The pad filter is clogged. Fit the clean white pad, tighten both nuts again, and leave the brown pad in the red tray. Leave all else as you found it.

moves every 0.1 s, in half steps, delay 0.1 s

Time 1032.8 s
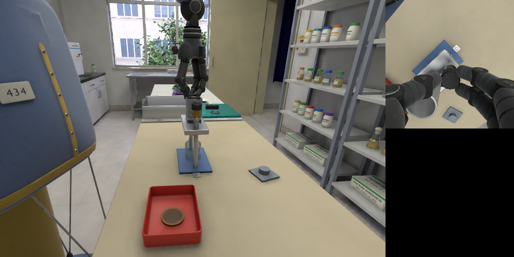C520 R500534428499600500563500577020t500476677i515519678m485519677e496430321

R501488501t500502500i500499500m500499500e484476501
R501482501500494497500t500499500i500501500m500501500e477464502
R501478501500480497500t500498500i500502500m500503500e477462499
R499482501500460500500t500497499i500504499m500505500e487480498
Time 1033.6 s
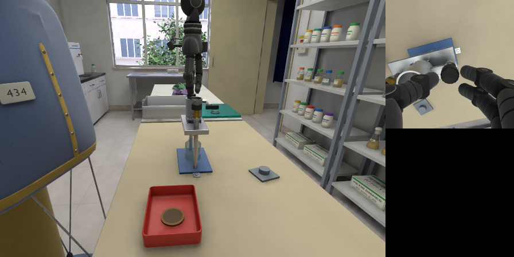C520 R501531428500600500501500600032t500472677i515526678m485526678e488419321

R497498500499406499500m500501500
R499498501500406500500i500501500e477470507
R499498501499404501500
R499498501500402500500
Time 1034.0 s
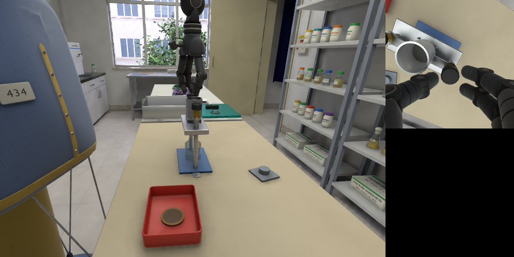C520 R501531428500600500434500575033t500472677i515527678m485527678e483412323

R499498501500400500500e474470507
R497498500500400500500
R497496500500400500500
R499498501500400500500e470468511
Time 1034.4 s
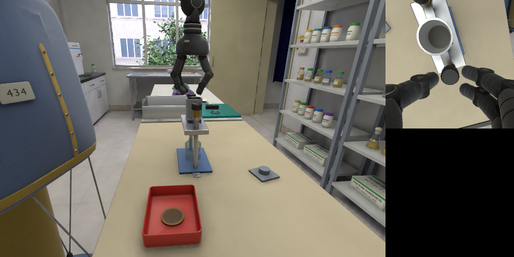C520 R501531428500600500400500508033t500472677i515528678m485527678e477406325

R499498501500400500500
R497498500500400500500
R497498500500400500500e467472514
R499498499500402500500
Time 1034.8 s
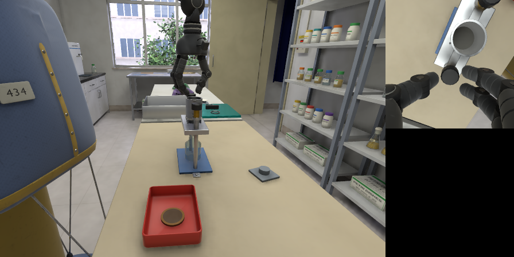C520 R501531428500600499423500437033t500472677i515528678m485527678e469398329

R499496501500402500500
R499498501500400500500e464472519
R499500501500400500500
R497498503500400500500
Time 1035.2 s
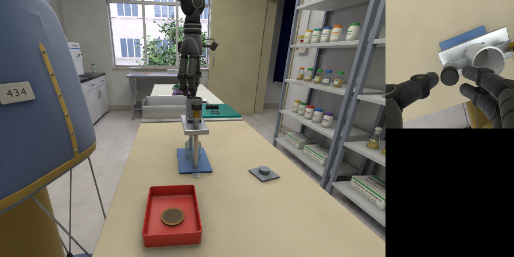C520 R501531428500600499488499401033t500472677i515528678m485527678e460392334

R499496501500400500500e462474521
R499498499501400501500
R497498500501396501500e461478525
R499498501500396500500
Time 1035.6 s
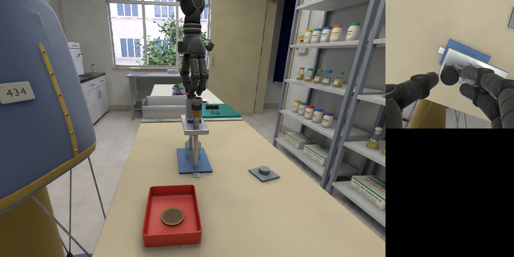C520 R501531428500600500562500421033t500472676i515528678m485527678e451386340

R499498501500398500500
R497498500500404500500
R497498500500412500500
R499498499500436500500e489496512
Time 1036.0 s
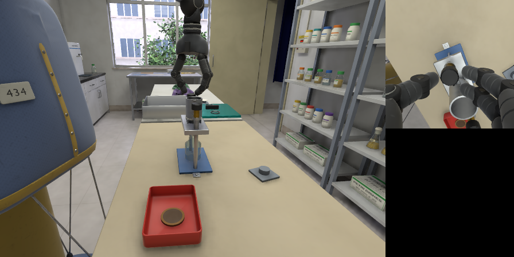C520 R501531428501600500599499483033t500472676i515528678m485527678e442383346

R499498501500470500500
hold
hold
hold
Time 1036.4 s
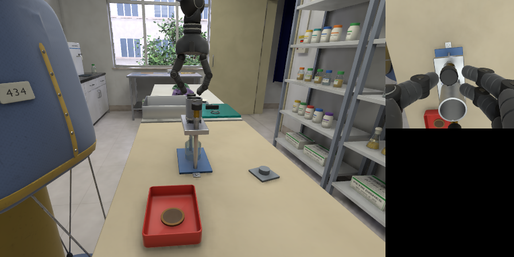C520 R501531428500600500600500496033t500472676i515528678m485527678e442382346

hold
R497508500t500504500i500496500m500497500e517510495
R497518500t500505500m500496500e529516490
R500516500i500496500e530516489
R499508501t500499500i500496500m500496500e524512491
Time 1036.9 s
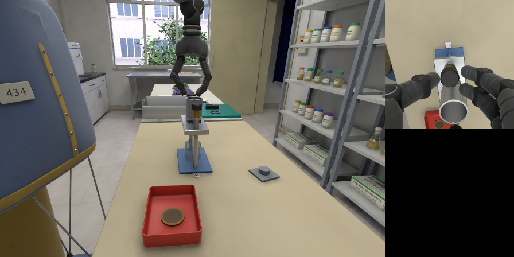C520 R501533428500600500600500496027t500474677i515525678m485524678e447385345

R499504499500504500500t500500499i500496500m500496500
R500500500500514500500t500500499i500496500m500496500
R499496501500548500500t500505499i500499500m500499500
R499496501500582500500t500514496i500494497m500494497
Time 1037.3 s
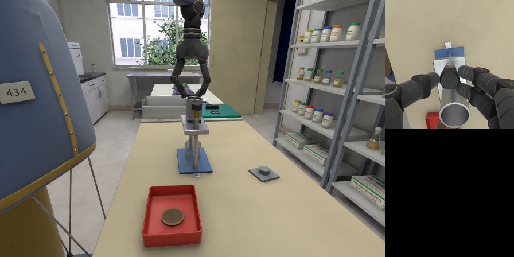C520 R501534428500600500599500486025t500473676i515520678m485520678e451386342

R500498500500598500500t500523491i500486494m500486494
R500498500500602497500t500526489i500482492m500481492e540524472
R500496500500602497500i500483493
R500496500500602500500t500525489e538526476
